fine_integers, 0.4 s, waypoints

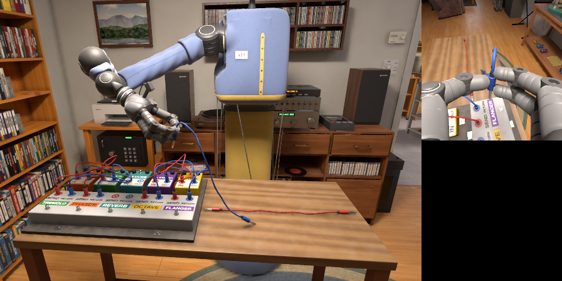R 835 -241 307, 18 82 -54, 98 -21 -1, 5, tips 0 -15 159, 15 12 161, -15 13 162. Base. Camera 1542 -36 537, -94 -13 -33, -13 99 -1
83494,-24122,30724,-18154,-14579,-9850,510,0,-1490,15891,1517,1192,16053,-1517,1347,16170,0,0,0

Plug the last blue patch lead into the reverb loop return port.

83760,-36213,22601,-16934,-13149,-11514,0,0,-330,15192,1517,298,15548,-1517,97,15470,-7,2,1
